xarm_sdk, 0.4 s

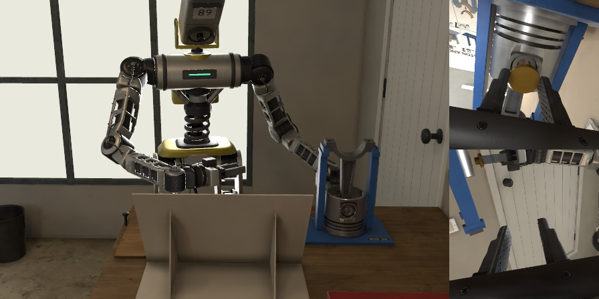R 417 79 191, -34 94 0, -94 -34 -9, 36. L 417 407 93, 99 -17 0, 17 99 0, 38. Base. Camera 1928 -198 737, -94 15 -30, 15 99 0
right.set_servo_cartesian([417.4, 78.6, 190.9, -88.1, 84.9, 21.9])
right.set_gripper_position(277)
left.set_servo_cartesian([417.0, 407.2, 93.1, -135.3, 89.9, -144.8])
left.set_gripper_position(291)
base.move(0.0, 0.0, 0.0)

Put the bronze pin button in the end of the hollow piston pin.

right.set_servo_cartesian([417.4, 78.6, 191.0, -88.0, 84.9, 22.0])
left.set_servo_cartesian([426.9, 404.1, 92.9, -128.7, 89.9, -138.6])
left.set_gripper_position(0)
